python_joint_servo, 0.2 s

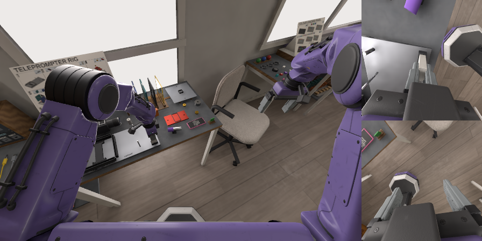R joints 145 -5 -30 91 43 -73 -14, 518 -399 1117, 0 0 -100, 0 -100 0, 94. L joints 123 -14 3 91 19 -37 -51, 520 159 888, -1 1 -100, -91 -43 0, 15. Torso joints 821. Base. Head 0 52. Camera 126 0 1530, 62 0 -78, 0 -100 0
right.servo_j([2.534, -0.089, -0.519, 1.586, 0.757, -1.270, -0.244])
right.gripper.move(0.094)
left.servo_j([2.151, -0.237, 0.044, 1.591, 0.330, -0.646, -0.883])
left.gripper.move(0.015)
torso.move(0.821)
base.move(0.000, 0.000, 0.000)
head.move(0.000, 0.899)

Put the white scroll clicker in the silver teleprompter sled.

left.servo_j([2.138, -0.238, 0.042, 1.586, 0.327, -0.635, -0.886])
left.gripper.move(0.000)
